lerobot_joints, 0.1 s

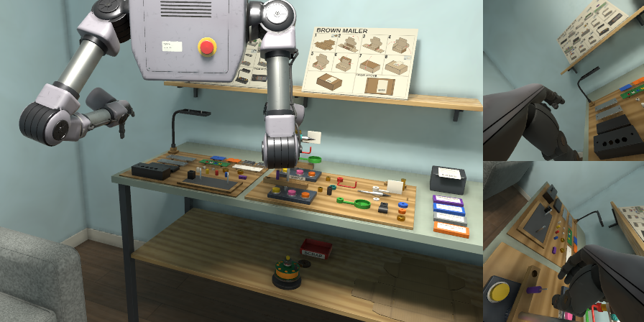R joints -26 4 131 17 -66 -55, 339 -259 920, 27 -27 -93, 66 75 -2, 28, tips 15 25 125, 22 68 126, 5 68 125, -11 40 66, -27 38 59. L joints -44 21 136 -17 -27 34, 339 310 1030, 50 0 -86, -86 0 -50, 96, tips 15 12 123, 26 -105 124, 5 -106 125, -16 -106 122, -40 -102 103. Torso joints 651. Base. Camera -1147 -195 1377, 95 5 -30, 6 -100 2
{"right_j1.pos": -26.2, "right_j2.pos": 3.7, "right_j3.pos": 131.2, "right_j4.pos": 16.7, "right_j5.pos": -65.8, "right_j6.pos": -54.8, "right_grip.pos": 29, "right_thumb_x.pos": 15.0, "right_thumb_y.pos": 25.3, "right_thumb_z.pos": 124.6, "right_index_x.pos": 22.4, "right_index_y.pos": 68.1, "right_index_z.pos": 125.5, "right_middle_x.pos": 5.0, "right_middle_y.pos": 67.9, "right_middle_z.pos": 125.3, "right_ring_x.pos": -11.3, "right_ring_y.pos": 40.0, "right_ring_z.pos": 66.1, "right_little_x.pos": -27.0, "right_little_y.pos": 37.6, "right_little_z.pos": 59.4, "left_j1.pos": -44.3, "left_j2.pos": 20.5, "left_j3.pos": 136.4, "left_j4.pos": -16.6, "left_j5.pos": -27.2, "left_j6.pos": 33.9, "left_grip.pos": 100, "left_thumb_x.pos": 15.1, "left_thumb_y.pos": 12.0, "left_thumb_z.pos": 123.1, "left_index_x.pos": 25.9, "left_index_y.pos": -105.5, "left_index_z.pos": 124.4, "left_middle_x.pos": 5.0, "left_middle_y.pos": -106.2, "left_middle_z.pos": 125.3, "left_ring_x.pos": -16.1, "left_ring_y.pos": -106.3, "left_ring_z.pos": 121.7, "left_little_x.pos": -39.7, "left_little_y.pos": -102.1, "left_little_z.pos": 103.2, "t1.pos": 651.1, "forward.pos": 0.0, "left.pos": 0.0, "turn_left.pos": 0.0}

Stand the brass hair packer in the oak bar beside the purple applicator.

{"right_j1.pos": -20.4, "right_j2.pos": 2.3, "right_j3.pos": 129.8, "right_j4.pos": 8.6, "right_j5.pos": -68.5, "right_j6.pos": -41.9, "right_grip.pos": 29, "right_thumb_x.pos": 15.0, "right_thumb_y.pos": 25.1, "right_thumb_z.pos": 124.7, "right_index_x.pos": 22.0, "right_index_y.pos": 68.7, "right_index_z.pos": 125.5, "right_middle_x.pos": 5.0, "right_middle_y.pos": 67.9, "right_middle_z.pos": 125.3, "right_ring_x.pos": -11.5, "right_ring_y.pos": 40.0, "right_ring_z.pos": 66.2, "right_little_x.pos": -27.2, "right_little_y.pos": 38.0, "right_little_z.pos": 59.1, "left_j1.pos": -44.2, "left_j2.pos": 20.5, "left_j3.pos": 136.5, "left_j4.pos": -16.4, "left_j5.pos": -27.3, "left_j6.pos": 33.7, "left_grip.pos": 100, "left_thumb_x.pos": 15.0, "left_thumb_y.pos": 12.0, "left_thumb_z.pos": 123.1, "left_index_x.pos": 25.9, "left_index_y.pos": -105.4, "left_index_z.pos": 124.4, "left_middle_x.pos": 5.0, "left_middle_y.pos": -106.2, "left_middle_z.pos": 125.3, "left_ring_x.pos": -16.1, "left_ring_y.pos": -106.3, "left_ring_z.pos": 121.7, "left_little_x.pos": -39.7, "left_little_y.pos": -102.0, "left_little_z.pos": 103.2, "t1.pos": 651.1, "forward.pos": 0.0, "left.pos": -0.1, "turn_left.pos": 0.0}
